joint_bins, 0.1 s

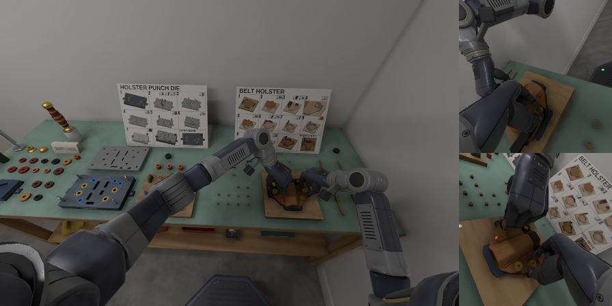R joints 75 29 -67 100 47 -78 -29, 465 -274 48, 0 0 -100, 87 50 0, 5, tips 15 32 124, 16 60 125, 7 44 66, -10 41 59, -21 41 53. L joints -14 59 -50 46 76 -81 -74, 455 -156 51, 0 0 -100, 48 88 0, 5, tips 16 -33 124, 15 -62 125, 7 -45 64, -10 -42 57, -22 -42 52. Torso joints 600. Base. Head 3 48. Camera 112 3 640, 67 4 -74, 5 -100 0

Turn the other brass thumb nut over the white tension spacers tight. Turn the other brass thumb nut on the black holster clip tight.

128 133 129 125 140 127 117 23 128 127 128 128 129 128 128 128 128 128 128 128 128 128 128 134 123 128 141 124 134 143 22 128 129 128 128 127 128 128 128 128 128 128 128 128 128 128 128 128 128 128 128 128
